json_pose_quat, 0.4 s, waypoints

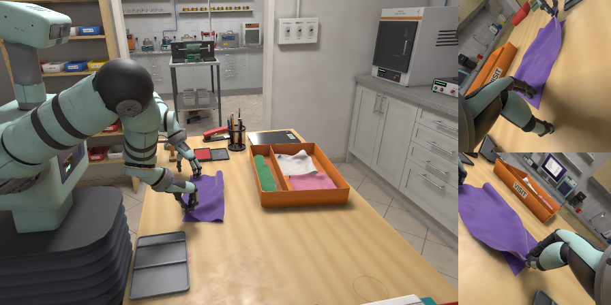R 393 -68 955, 4 12 -99, 100 8 5, 0, tips 12 33 105, 17 43 106, 3 40 105. L 391 200 926, -4 4 -100, -76 64 6, 63, tips 12 -1 104, 18 -77 105, 3 -77 105. Base. Camera 432 -791 1448, 11 90 -41, 99 -13 -3
{"right": {"position": [0.393, -0.068, 0.955], "rotation": [0.027, -0.677, -0.733, -0.059], "gripper": 0.000, "thumb": [0.012, 0.033, 0.105], "index": [0.017, 0.043, 0.106], "middle": [0.003, 0.040, 0.105]}, "left": {"position": [0.391, 0.200, 0.926], "rotation": [0.011, 0.422, -0.906, -0.029], "gripper": 0.063, "thumb": [0.012, -0.001, 0.104], "index": [0.018, -0.077, 0.105], "middle": [0.003, -0.077, 0.105]}, "base": [0.000, 0.000, 0.000]}

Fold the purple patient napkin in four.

{"right": {"position": [0.401, -0.069, 0.959], "thumb": [0.014, 0.048, 0.100], "index": [0.017, 0.034, 0.102], "middle": [0.003, 0.036, 0.103]}, "left": {"position": [0.391, 0.200, 0.924], "rotation": [0.013, 0.423, -0.906, -0.030], "gripper": 0.064, "thumb": [0.012, -0.002, 0.104], "middle": [0.004, -0.079, 0.106]}, "base": [0.000, 0.001, 0.000]}
